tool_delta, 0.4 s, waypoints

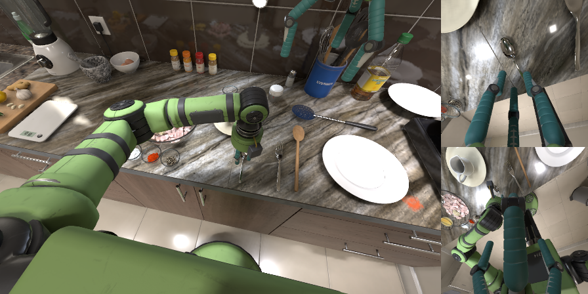R 163 150 282, 0 100 0, 98 0 -20, 102. L 71 493 313, -1 100 5, 99 2 -16, 36. Camera 1429, 0 81 58, 100 0 0

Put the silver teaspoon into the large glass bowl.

R500500500500500500501 L490506533499494504500
